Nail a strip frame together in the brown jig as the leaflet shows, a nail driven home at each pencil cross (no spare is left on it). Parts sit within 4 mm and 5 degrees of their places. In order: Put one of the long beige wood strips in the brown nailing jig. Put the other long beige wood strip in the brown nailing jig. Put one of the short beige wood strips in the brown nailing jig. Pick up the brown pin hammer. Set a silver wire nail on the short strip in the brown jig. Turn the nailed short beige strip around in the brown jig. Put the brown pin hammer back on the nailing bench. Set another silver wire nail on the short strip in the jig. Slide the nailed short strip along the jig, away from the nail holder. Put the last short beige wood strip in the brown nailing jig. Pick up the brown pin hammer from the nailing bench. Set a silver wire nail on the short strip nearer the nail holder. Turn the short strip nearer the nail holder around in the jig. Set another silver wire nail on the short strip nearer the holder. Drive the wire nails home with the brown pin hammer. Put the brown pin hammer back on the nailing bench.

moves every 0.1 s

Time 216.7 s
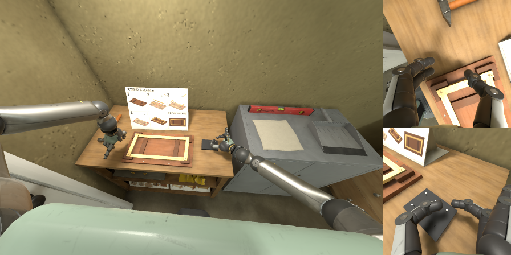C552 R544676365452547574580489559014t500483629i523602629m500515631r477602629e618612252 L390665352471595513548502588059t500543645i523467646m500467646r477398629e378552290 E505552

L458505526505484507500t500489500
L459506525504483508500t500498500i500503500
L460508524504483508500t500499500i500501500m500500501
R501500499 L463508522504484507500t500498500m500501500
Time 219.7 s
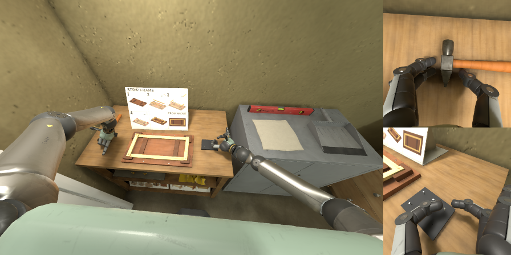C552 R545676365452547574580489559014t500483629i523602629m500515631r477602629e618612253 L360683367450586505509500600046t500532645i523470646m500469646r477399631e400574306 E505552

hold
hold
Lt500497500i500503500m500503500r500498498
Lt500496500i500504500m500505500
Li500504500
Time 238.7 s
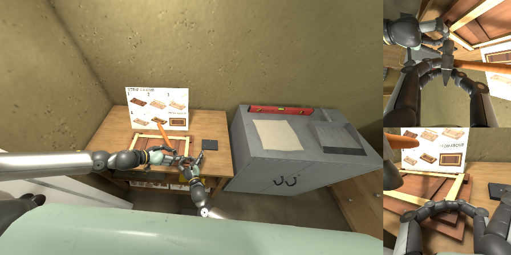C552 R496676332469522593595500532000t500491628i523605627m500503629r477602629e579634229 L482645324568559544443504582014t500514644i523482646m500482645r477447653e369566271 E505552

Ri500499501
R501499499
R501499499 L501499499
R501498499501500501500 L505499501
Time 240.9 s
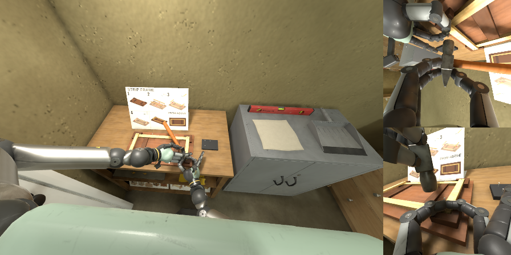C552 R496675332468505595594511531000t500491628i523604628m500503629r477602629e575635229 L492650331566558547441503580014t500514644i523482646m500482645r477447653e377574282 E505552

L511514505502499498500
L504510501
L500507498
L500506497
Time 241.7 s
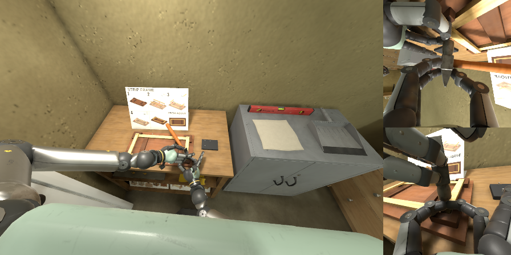C552 R496676332468505595594511531000t500491628i523604628m500503629r477602629e575635229 L495656333567555549440503580014t500514644i523482646m500482645r477447653e380579284 E505552

L505485501
L508471503
L509464504
L510462505
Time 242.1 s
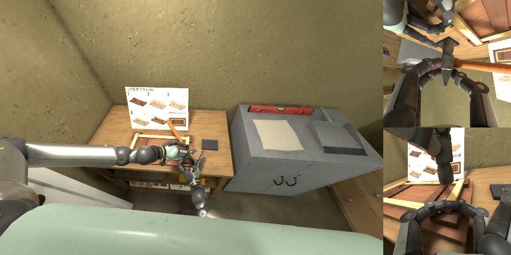C552 R496675332468505595594511531000t500491628i523604628m500503629r477602629e575635228 L497646334567556549440503580014t500514644i523482646m500482645r477447653e379575285 E505552

L510466504e501484509
L508472503e501486508
L506480502e500490505
L503490500
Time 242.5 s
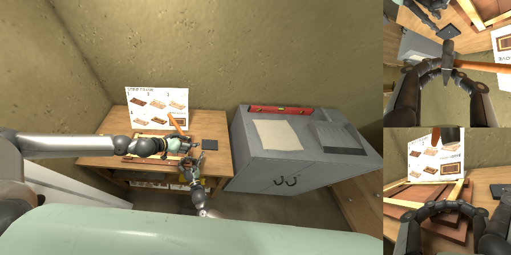C552 R496675332468505595594511531000t500491628i523604628m500503629r477602629e575635228 L500635336567556549440503580014t500514644i523482646m500482645r477447653e379569288 E505552

hold
hold
L501498499
L499507498
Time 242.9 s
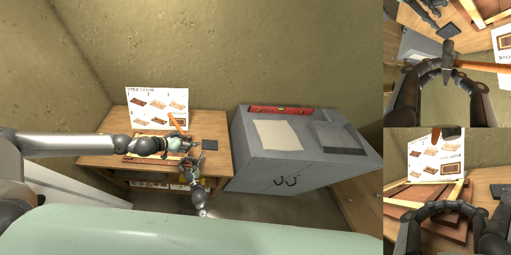C552 R496676332468505595594511531000t500491628i523604628m500503629r477602629e575635228 L501634336567556549440503580014t500514644i523482646m500482645r477447653e379569288 E505552

L487552491
L474599482e505542484
L485550488e502520492
L514443507e496476508
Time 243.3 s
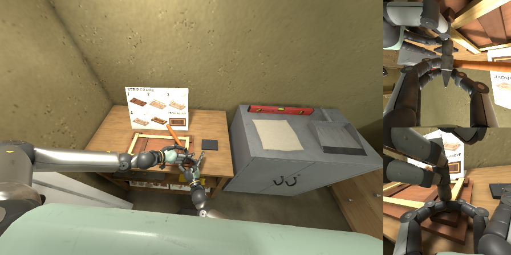C552 R496676332468505595594510532000t500491628i523604628m500503629r477602629e575635229 L495656333568555549440503580014t500514644i523481646m500482645r477448653e380578284 E505552

L522425511r500503499e498470513
L513457506e499482508
Lr500503499e499495502
Lr500504499
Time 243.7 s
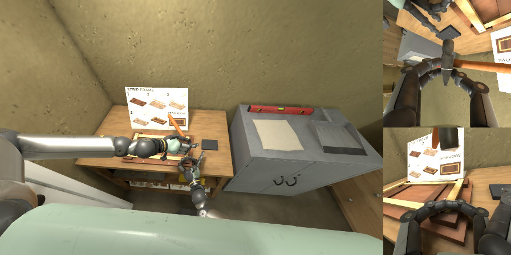C552 R496675332468505595594511531000t500491628i523604628m500503629r477602629e574635228 L499637335567556548440503580014t500514644i523482646m500482645r477451652e379570287 E505552

Lr500505499
Lr500505499
hold
L503498500
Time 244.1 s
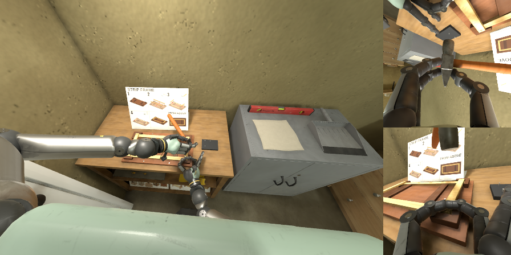C552 R496675332468505595594511531000t500491628i523604628m500503629r477602629e575635228 L500637336567556548440503580014t500514644i523482646m500482645r477456651e379570287 E505552

hold
hold
hold
L497509497
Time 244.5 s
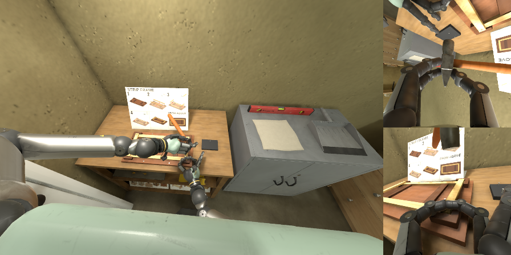C552 R496675332468505595594511531000t500491628i523604628m500503629r477602629e575635228 L500637336567556549440503580014t500514644i523482646m500482645r477457651e379570288 E505552

L494522495
L492531493
L492534492
L493529493
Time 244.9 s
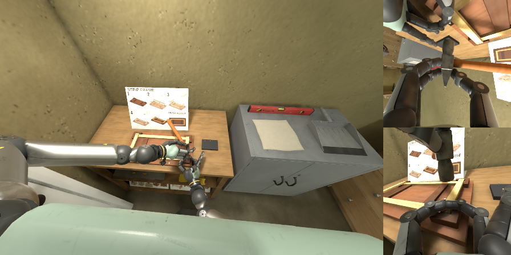C552 R496675332468505595594511531000t500491628i523604628m500503629r477602629e575635228 L497649334567556548440503580014t500514644i523482646m500482645r477457651e380576285 E505552

L495522495e503508499
L497513497
L499508498
L500504497
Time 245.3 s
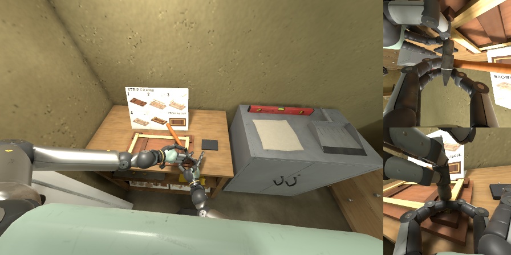C552 R496676332468505595594511531000t500491628i523604628m500503629r477602629e575635228 L495657333567556549440503580014t500514644i523482646m500482645r477457651e381579284 E505552

hold
hold
hold
L500503498
L500504498
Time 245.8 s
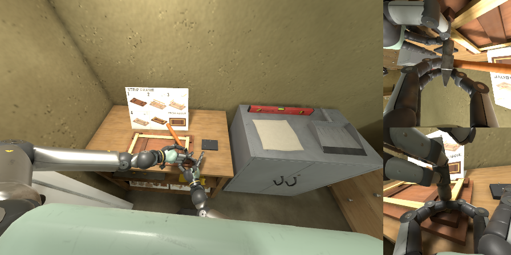C552 R496676332468505595594510531000t500491628i523604628m500503629r477602629e575635228 L495657333567555549440503580014t500514644i523482646m500482645r477457651e381579284 E505552

L500504497
hold
hold
hold
L502495499
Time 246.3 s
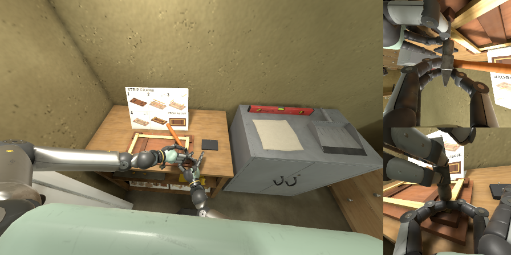C552 R496676332468505595594510531000t500491628i523604628m500503629r477602629e575635228 L495657333567555549440503580014t500514644i523482646m500482645r477457651e381579284 E505552

L504485500
L508473503
L510464505
L511461505
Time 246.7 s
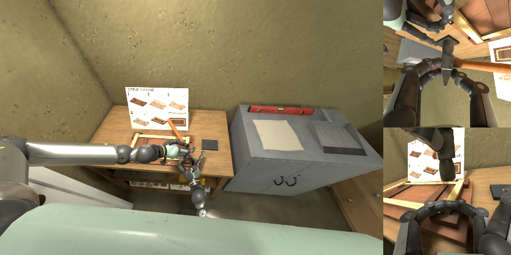C552 R496675332468504595594511531000t500491628i523604628m500503629r477602629e575635228 L498645335567556549440503580014t500514644i523482646m500482645r477457651e380575286 E505552

L510464504e500484508
L508472503e501486508
L506480502e501490506
L504489500
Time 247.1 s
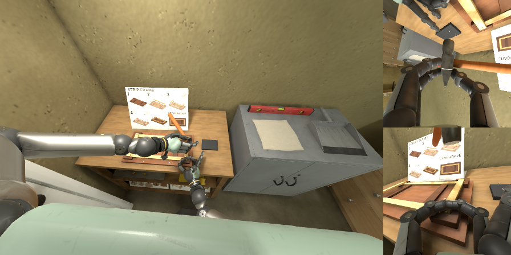C552 R496676332468505595594511531000t500491628i523604628m500503629r477602629e575635228 L501635336567556549440503580014t500514644i523482646m500482645r477457651e380570288 E505552

hold
hold
hold
Rt500497500i500499501m500507501
Rt500493501m500511502
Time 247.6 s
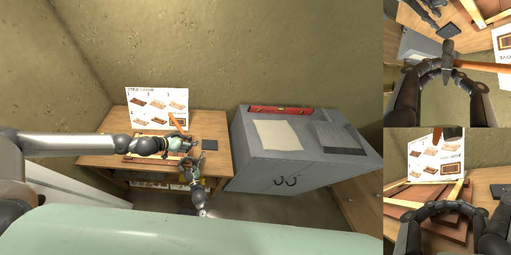C552 R496676332468505595594511531000t500491628i523604628m500504629r477602629e575635228 L501634336567556549440503580014t500514644i523482646m500482645r477457651e380569289 E505552

Rt500490501m500513501
hold
Rt500495500m500505500
hold
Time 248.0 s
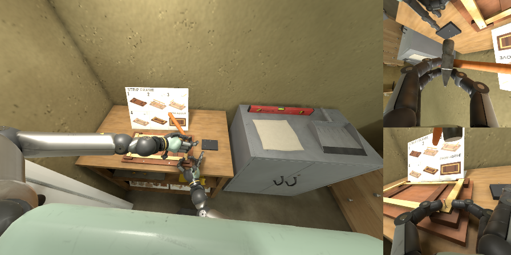C552 R496676332468505595594511531016t500482629i523603629m500516630r477602629e575635228 L501634336567556549440503580014t500514644i523482646m500482645r477457651e380569289 E505552

hold
Rt500501500m500499500
hold
Rt500501500
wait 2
R502499494
R504498489
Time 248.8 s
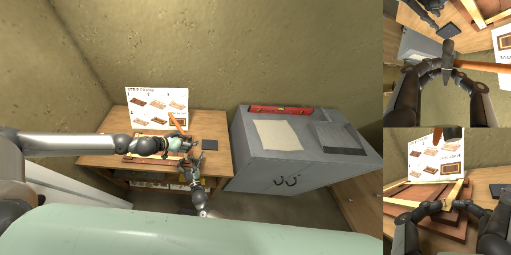C552 R497676331468505595594511531015t500483629i523603629m500516630r477602629e575635228 L501634336567556549440503580014t500514644i523482646m500482645r477457651e380569288 E505552

R505497485499500499500
R506496484498500497500
R506494483497500494500 L501498499
R506493483496499492500
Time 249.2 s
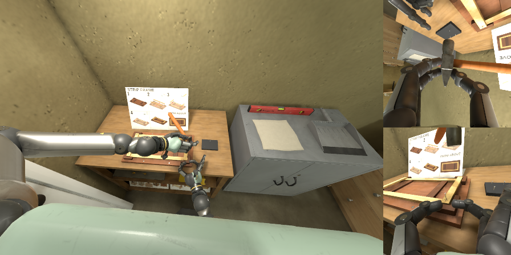C552 R499674324468511594595506531015t500483629i523603629m500516630r477602629e580634224 L501634336567556549440503580014t500514644i523482646m500482645r477457651e380569289 E505552

R506494485496499493500
R505495488497500494500e511497497
R502497492498500496500
hold
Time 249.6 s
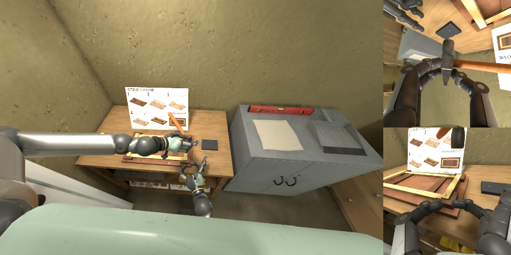C552 R500673320469517593595500532015t500483629i523603629m500516630r477602629e585633222 L501634337567556549440503580014t500514644i523482646m500482645r477457651e380569289 E505552

hold
R501499499
hold
L500498498501500499500
L498498498
L498499498501500499500
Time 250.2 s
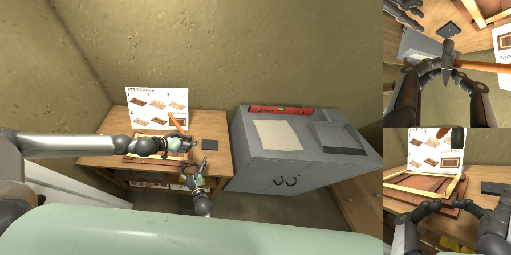C552 R500673320469517593595500532015t500483629i523603629m500516630r477602629e585633221 L500634336568555549440503580014t500514644i523482646m500482645r477457651e379570288 E505552

hold
L500499499
hold
hold
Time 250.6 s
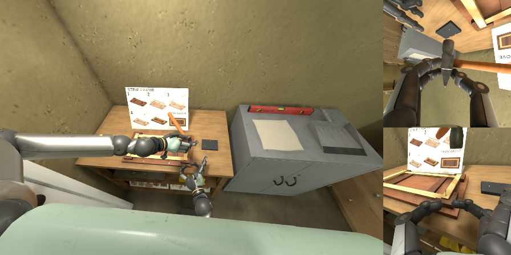C552 R500673320469517593595500532015t500483629i523603629m500516630r477602629e585633221 L500634336568554549440503580014t500514644i523482646m500482645r477457651e379570287 E505552

L486555490500500500500
L472605482e506543485
L485548488
L516436508
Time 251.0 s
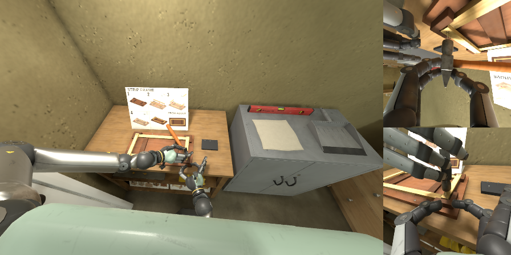C552 R500672320469517593595500532015t500483629i523603629m500516630r477602629e585633222 L494656333569554549440504580014t500514644i523481646m500482645r477457651e380579284 E505552

L516451507r500505499
L491543492e505517497
L483565486i500513495r500505499
L504475501r500505499
